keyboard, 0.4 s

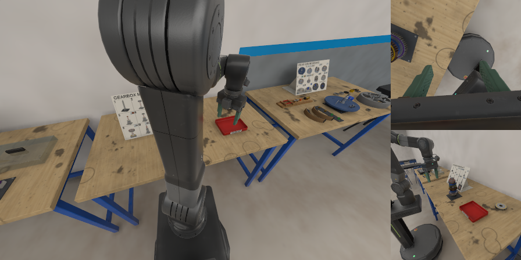R 147 383 468, 1 100 -1, 73 -1 -68, 75. Camera 688, 0 70 71, 100 0 0

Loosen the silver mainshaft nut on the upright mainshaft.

> a91 r2 w71 e22 x15
